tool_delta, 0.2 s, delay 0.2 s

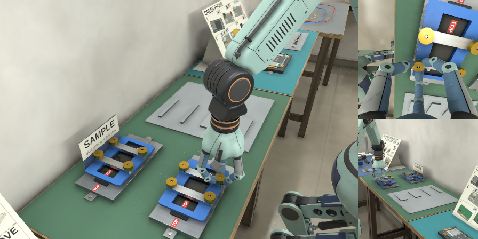R 87 502 500, 0 100 1, -69 0 73, 20, tips 0 -18 146, 17 8 145, -14 10 146. Base. Camera 554, -1 56 83, 100 2 0

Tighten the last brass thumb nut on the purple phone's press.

R500500499500500528485t501516492i476499489m514480488 B500500500
